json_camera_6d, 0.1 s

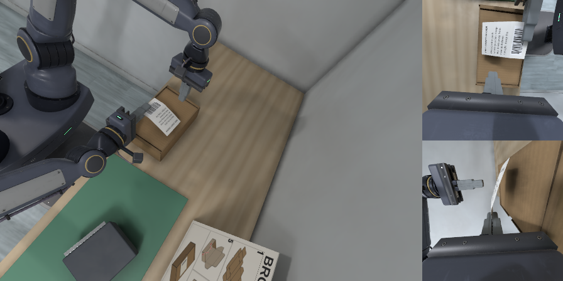R -199 -99 608, 45 -67 59, -31 51 80, 0. L -90 -140 634, -35 54 76, -83 -56 3, 0. Base. Camera 1461, 24 -41 -88
{"right": {"position": [-0.199, -0.099, 0.608], "rotation": [0.839, 0.544, -0.021, -0.310, 0.508, 0.804], "gripper": 0.000}, "left": {"position": [-0.090, -0.140, 0.634], "rotation": [-0.446, 0.621, -0.645, -0.825, -0.564, 0.027], "gripper": 0.000}, "base": [0.000, 0.000, 0.000]}

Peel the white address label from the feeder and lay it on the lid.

{"right": {"position": [-0.199, -0.099, 0.607], "rotation": [0.838, 0.545, -0.022, -0.309, 0.508, 0.804], "gripper": 0.000}, "left": {"position": [-0.091, -0.140, 0.633], "rotation": [-0.446, 0.621, -0.645, -0.825, -0.564, 0.027], "gripper": 0.000}, "base": [0.000, 0.000, 0.000]}
